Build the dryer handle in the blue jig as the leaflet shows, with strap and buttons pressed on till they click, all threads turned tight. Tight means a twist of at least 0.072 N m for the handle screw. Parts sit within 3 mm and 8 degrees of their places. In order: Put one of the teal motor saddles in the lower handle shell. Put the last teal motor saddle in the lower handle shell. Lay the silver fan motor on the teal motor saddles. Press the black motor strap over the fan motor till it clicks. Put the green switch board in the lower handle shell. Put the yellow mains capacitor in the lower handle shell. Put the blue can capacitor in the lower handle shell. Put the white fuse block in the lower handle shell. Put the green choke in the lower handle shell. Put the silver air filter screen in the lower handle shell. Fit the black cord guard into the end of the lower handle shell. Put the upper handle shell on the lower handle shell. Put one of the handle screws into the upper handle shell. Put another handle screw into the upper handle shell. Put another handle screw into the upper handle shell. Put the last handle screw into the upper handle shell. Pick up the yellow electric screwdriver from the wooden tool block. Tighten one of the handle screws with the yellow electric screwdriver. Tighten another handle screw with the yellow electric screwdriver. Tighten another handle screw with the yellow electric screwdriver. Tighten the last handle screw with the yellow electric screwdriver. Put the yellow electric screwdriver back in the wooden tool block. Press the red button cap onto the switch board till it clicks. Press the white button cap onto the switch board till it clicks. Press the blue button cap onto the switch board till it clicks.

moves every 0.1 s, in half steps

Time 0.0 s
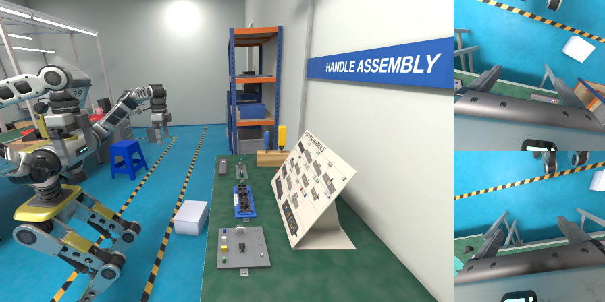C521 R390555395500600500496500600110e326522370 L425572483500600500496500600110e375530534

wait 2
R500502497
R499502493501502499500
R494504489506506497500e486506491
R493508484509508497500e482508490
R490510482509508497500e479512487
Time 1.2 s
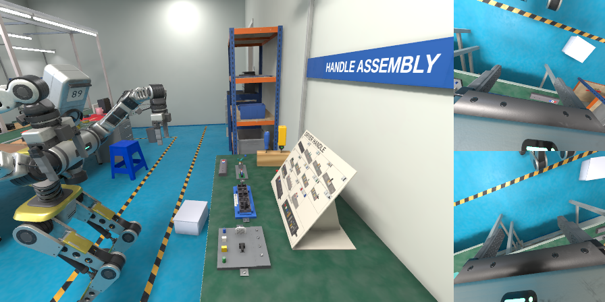C521 R387561386506599515509485598110e317530363 L425572483500600500496500600110e375530534

R487532482521510496500e469540474
R492538486523510494500e472544474
R494542491524508496500e476550473
R496544499525508497500e480554472
R497546508528506497500e485558473
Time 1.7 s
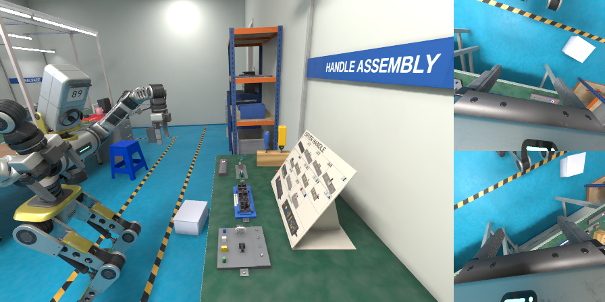C521 R384571383513593535516463592110e309543355 L425572483500600500496500600110e375530534

R500546517528502497500e489560474
R504548524528500497500e499564476
R508548534527498499500e506564477
R511548540524496502500e514562480
R512548544521494502500e523560483
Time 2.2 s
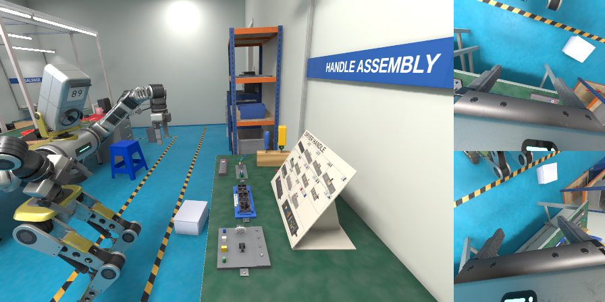C521 R386584391514581558515441579110e310560349 L425572483500600500496500600110e375530534

R514548548516490502500e533560485
R514546554511488503500e541554488
R515546555506486503500e547546490
R514546557500482503500e554534495
R511542557497482503500e557526497
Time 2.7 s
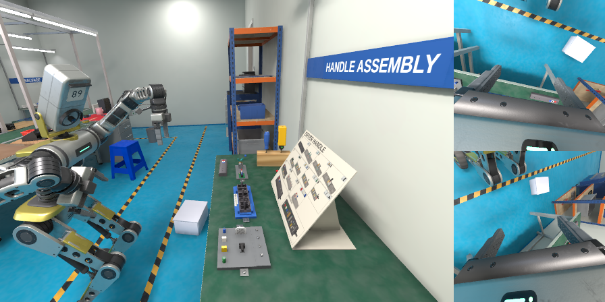C521 R390597405504575565507434575110e321573346 L425572483500600500496500600110e375530534

R510540555493482501500e558520502
R508536554489480500500e561512505
R505534551486480500500e561498507 Le500492503
R504532547483480497500e557488512 Le499496499
R503530542479480496500e558478513 Le496500496
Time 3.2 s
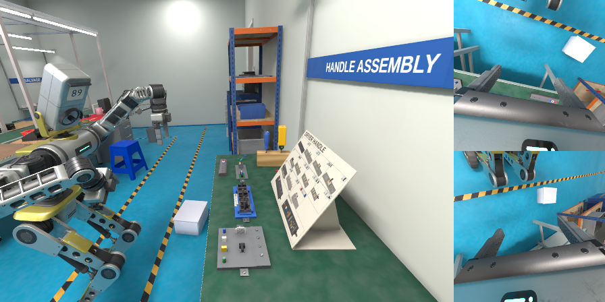C521 R392606419493582558494442581110e336575348 L425572483500600500496500600110e375529534

R501528535476482496500e552470516
R501524524475486494500e544466516
R500524514475486494500e539466517
R501520507475488494500e532464516
R503518500476490493500e525458517 Le504506504
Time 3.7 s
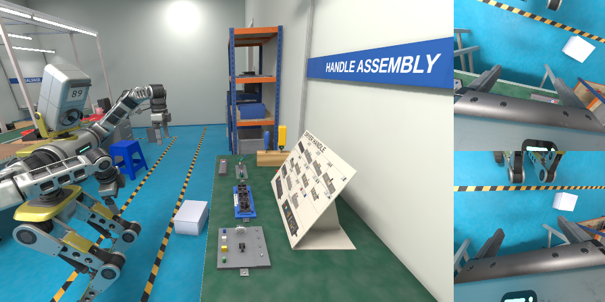C521 R392613425490593536479463591110e349566352 L425572483500600500496500600110e375529533

R503516494476492493500e520456517
R503512489476494493500e514458517
R504510484477494494500e510458516
R504506482480496494500e507462516
R504504482482498493500e504468513
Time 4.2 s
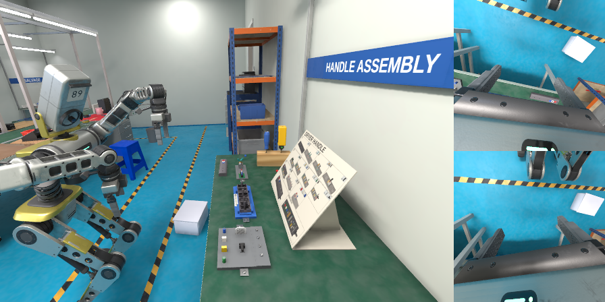C521 R393616422495599515472485595110e352555356 L425572483500600500496500600110e375530534

R504504482483498494500e503470511
R504502482484498496500e501476510
R503500486487500496500e500480508
R501500487490500496500e499480510
R501500490494500497500e497484506
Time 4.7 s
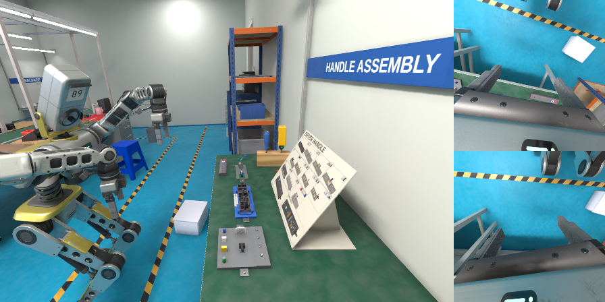C521 R394617417499600502470498596110e352548359 L425572483500600500496500600110e375530534

R501500493496500499500
hold
hold
hold
R500498500 L500498500
R500488500e500490500 L500488500e499490499
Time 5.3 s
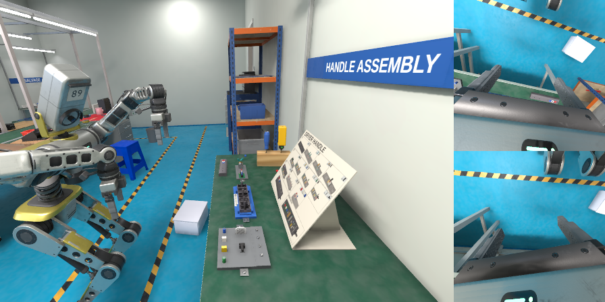C521 R394616416500600500470500596110e352547359 L425572483500600500496500600110e375530534

R500474500e500474500 L500474500e499474499
R500460500e500460500 L500458500e499462499
R500450500e497456500 L500448500e500456497
R500450500e499456499 L500450500e500456497
R501454501e500458500 L500454500e500456500
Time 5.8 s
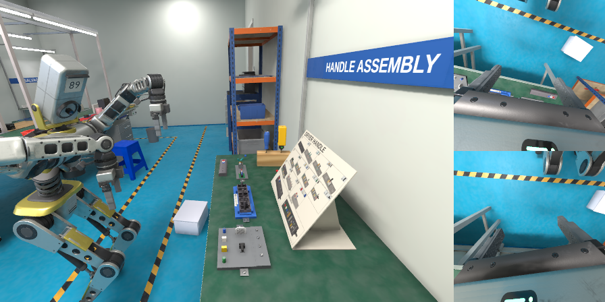C521 R394605416500600500470500596110e352538359 L425561483500600500496500600110e375520533

R501456501e500456500 L500458500e500456500
R500456500e500456500 L500458500e500458500
R500458500e499458499 L500458500e500458500
R500460500e500458500 L500460500e500458500
R500462500e500458500 L500462500e500458500
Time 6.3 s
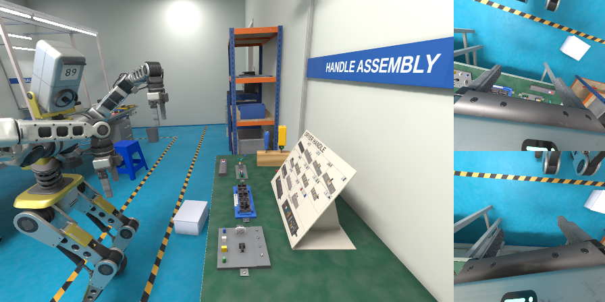C521 R394594416500600500471500596110e352526359 L425550483500600500496500600110e375509533

R500468500e501460499 L500468500e501460504
R500480500e503472500 L500480500e503470506
Re501488499
hold
L500500500
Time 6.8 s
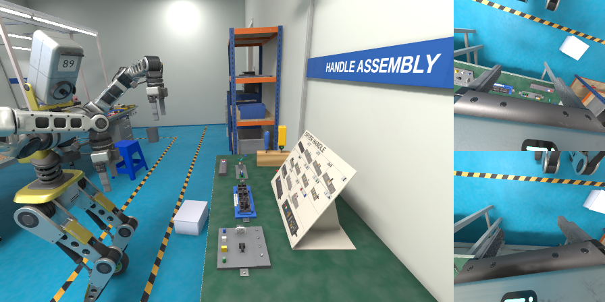C521 R394590416500600500470500596110e352520359 L425545483500600500496500600110e375503534

hold
hold
R500500500 B503500497
B511500487
B522499473
R501502499 L503502497 B533499458
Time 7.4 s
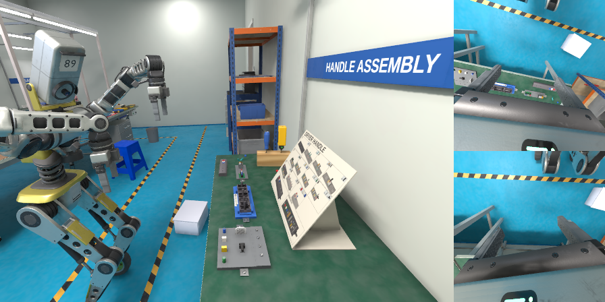C521 R396589413500600500474501597110e352520358 L429545478500600500500500600110e382503531

B543498446
B551497437
R501500499 B557496431
R500500497 L503500497 B560496426
L500500497 B560496425
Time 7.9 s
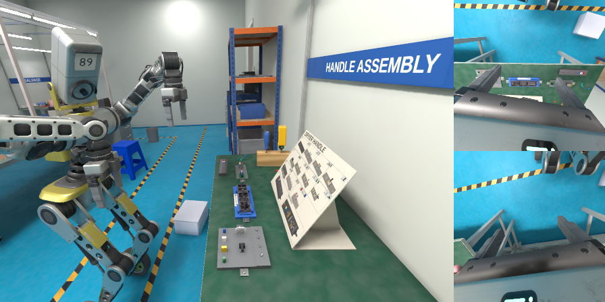C521 R406589391500600500498500600110e350520348 L454545447500600500523500597110e420503509

B558496428
B554497433
B548497441
B539498451
L499498501 B529499463
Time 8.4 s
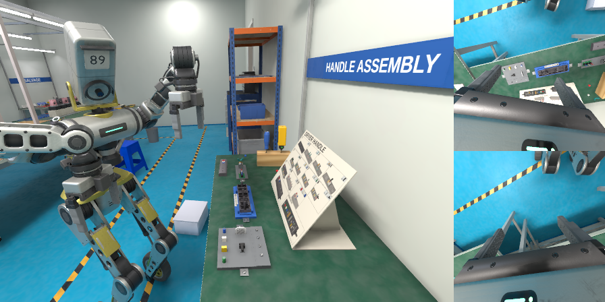C521 R411589368500600500521500598110e346520339 L471545410500600500546500589110e453503479

L500498503 B518500477
R500498503 B508500492
R503500503 L501498504 B508500504
R501500501 B518500513
L503502500 B532500520
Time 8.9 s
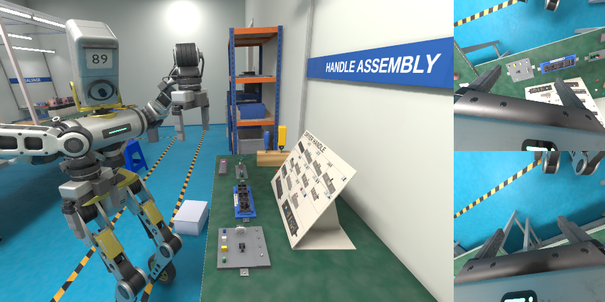C521 R416589364500600500524500597110e351520336 L476545405500600500548500588110e460503474

B545501526
R503500500 B554502532
B561502536
B564502538
B564502538
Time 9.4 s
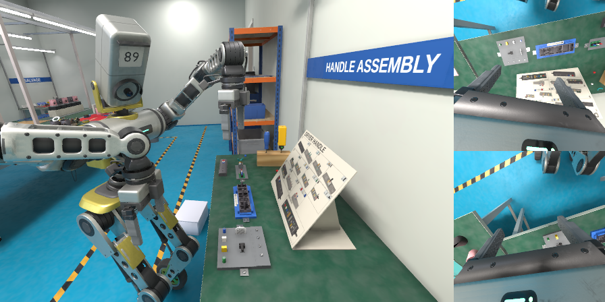C521 R453589357500600500512500599110e392520322 L508545405500600500537500593110e484503472

B562502537
B557502534
B548502529
B538501523
B526500516
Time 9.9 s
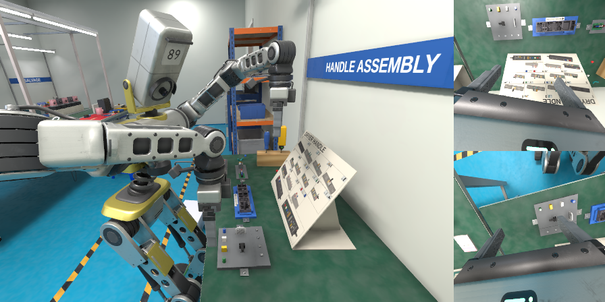C521 R491589355500600500500500600110e434520313 L540545409500600500526500597110e507503473

B513500508
hold
hold
hold
hold
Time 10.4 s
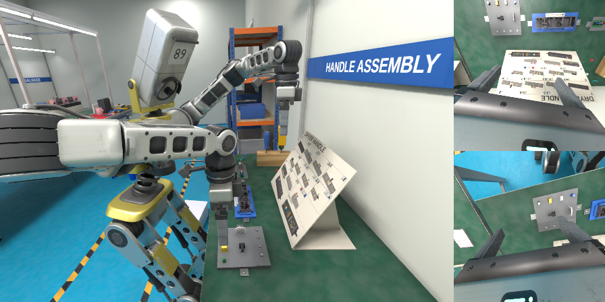C521 R495589355500600500499500600110e439520312 L543545410500600500524500597110e510503473

hold
R499500499
hold
hold
hold
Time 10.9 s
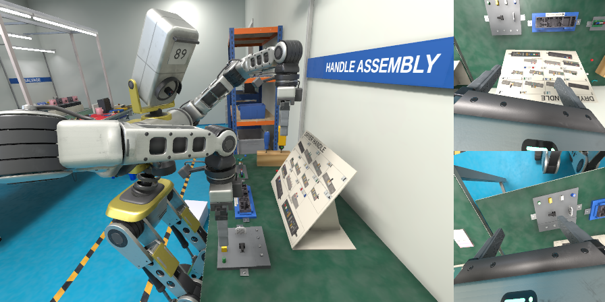C521 R495589355500600500499500600110e439520312 L543545410500600500524500597110e510503473

L507500513501498499460
L515502527500494497460
L528502551501488496460
L538502572504484493478
L546504587506480492500e500492559
